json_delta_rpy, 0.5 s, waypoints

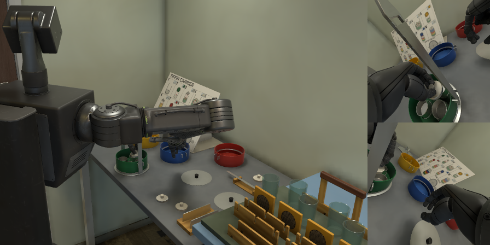R 545 -220 102, 20 4 -98, 96 21 20, 12, tips 13 27 104, 20 51 105, 5 52 105, -8 34 56, -18 33 50. L 533 -53 91, 9 -16 -98, -99 7 -10, 8, tips 13 -29 104, 20 -50 105, 6 -50 105, -8 -34 51, -18 -34 46. Base. Camera -788 -715 820, 88 30 -38, 33 -94 2

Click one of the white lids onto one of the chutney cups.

{"right": {"position": {"x": -0.2, "y": 0.2, "z": 0.0}, "index": {"index_x": 0.0, "index_y": 0.8, "index_z": 0.1}, "middle": {"middle_x": -0.5, "middle_y": 0.7, "middle_z": 0.1}, "little": {"little_x": 0.2, "little_y": 0.0, "little_z": 0.1}}, "left": {"position": {"x": 17.6, "y": -11.1, "z": 1.2}, "rotation": {"roll": -0.2, "pitch": -0.3, "yaw": 0.0}, "grip": 0.00, "thumb": {"thumb_x": 0.1, "thumb_y": -4.6, "thumb_z": -1.2}, "index": {"index_x": -0.7, "index_y": 2.8, "index_z": -0.6}, "middle": {"middle_x": -0.1, "middle_y": 2.4, "middle_z": -1.1}, "ring": {"ring_x": -0.1, "ring_y": 0.0, "ring_z": -0.1}, "little": {"little_x": 0.3, "little_y": -0.1, "little_z": -0.2}}, "base": {"forward": 0.1, "left": -0.1, "turn_left": 0.0}}
